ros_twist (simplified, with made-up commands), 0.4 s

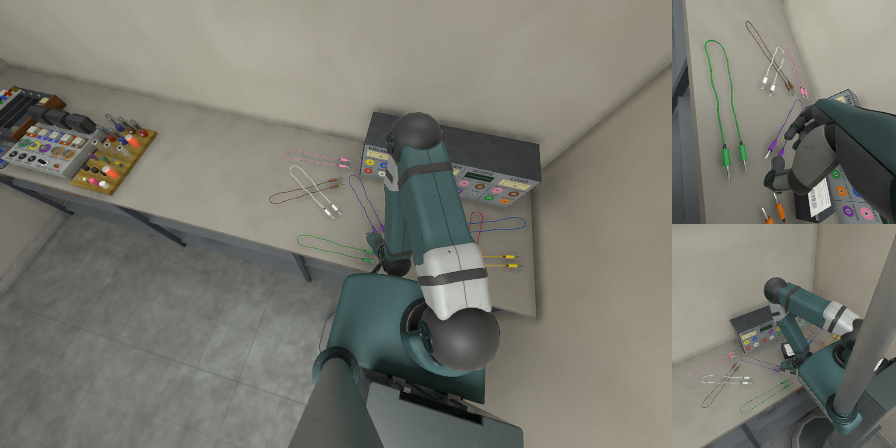R 328 126 1011, 11 -15 -98, 78 62 0, 17, tips 17 24 107, 17 70 108, 6 43 74. Base. Camera -3 189 1909, 40 11 -91, 26 -96 0

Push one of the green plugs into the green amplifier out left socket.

twist: {linear: {x: 0.000, y: 0.000, z: -0.048}, angular: {x: 0.00, y: 0.00, z: 0.00}}
gripper: {position: 0.017}
thumb: {thumb_x: 0.000, thumb_y: 0.000, thumb_z: 0.000}
index: {index_x: 0.000, index_y: 0.000, index_z: 0.000}
middle: {middle_x: 0.000, middle_y: 0.000, middle_z: 0.000}
cmd_vel: {linear: {x: 0.000, y: 0.000}, angular: {z: 0.000}}
